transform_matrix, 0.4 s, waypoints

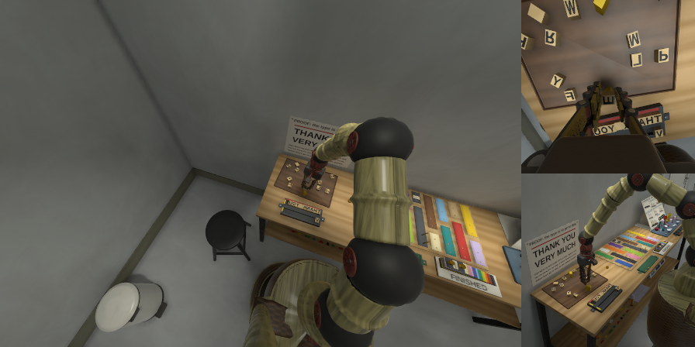R 590 79 80, 0 0 -100, -30 -96 0, 25. Base. Camera 48 212 956, 52 14 -84, 26 -96 0
matrix: 0.955 -0.296 0.004 0.590 -0.296 -0.955 0.003 0.079 0.003 -0.004 -1.000 0.080; gripper: 0.025
base: 0.000 0.000 0.000

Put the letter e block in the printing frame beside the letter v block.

matrix: 0.852 0.524 -0.004 0.508 0.524 -0.852 0.003 0.055 -0.002 -0.005 -1.000 0.082; gripper: 0.016
